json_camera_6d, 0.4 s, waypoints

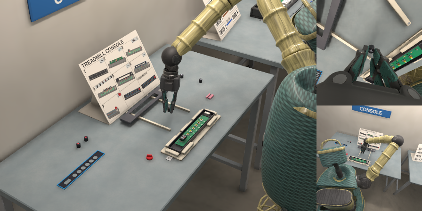R 47 7 1894, -4 92 39, 98 11 -15, 16. Base. Camera 1171, 0 -82 -57
{"arm": {"position": [0.047, 0.007, 1.894], "rotation": [0.181, -0.377, 0.908, 0.983, 0.107, -0.151], "gripper": 0.016}, "base": [0.000, 0.000, 0.000]}

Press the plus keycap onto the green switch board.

{"arm": {"position": [0.133, 0.003, 1.859], "rotation": [0.434, -0.330, 0.839, 0.897, 0.248, -0.366], "gripper": 0.000}, "base": [0.000, 0.000, 0.000]}
